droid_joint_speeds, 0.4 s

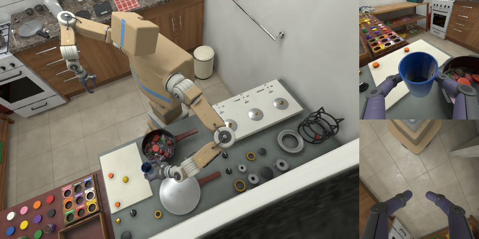R joints 128 46 -121 122 -74 19 123, 338 -311 1015, 0 0 -100, 78 62 0, 25, tips 0 -21 146, 0 20 147. L joints 9 82 -24 101 -33 31 141, 403 358 963, 45 -72 -52, -85 -53 0, 49, tips 0 33 146, 0 -33 146. Torso joints 526. Base. Camera 369 702 1970, -26 -39 -88, -73 68 -8

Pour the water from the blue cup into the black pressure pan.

[0.00, 0.00, 0.00, 0.00, 0.00, 0.00, 0.00, 0.81, 0.000, 0.000, 0.000, 0.000, 0.000, 0.000, -0.20, -0.10, 0.09, -0.07, 0.37, -0.51, 0.35, 0.73, 0.000, 0.000, 0.000, 0.000, 0.000, 0.000, 0.000, 0.000, 0.000, 0.000]
